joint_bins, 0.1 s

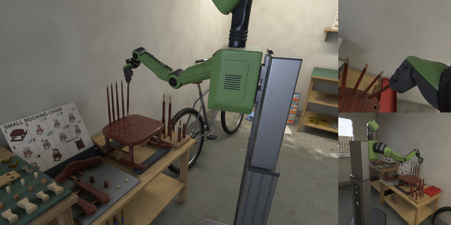R joints 57 21 60 -79 17, 717 -402 430, 6 -4 -100, 85 -52 7, 0, tips 15 38 124, 23 47 124, 6 55 126, -10 42 59. Torso joints 764. Base. Camera 17 917 838, 27 -88 -39, -95 -31 3

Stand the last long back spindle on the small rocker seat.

128 128 128 128 128 1 128 128 128 128 128 128 128 128 128 128 128 128 128 128 128 128
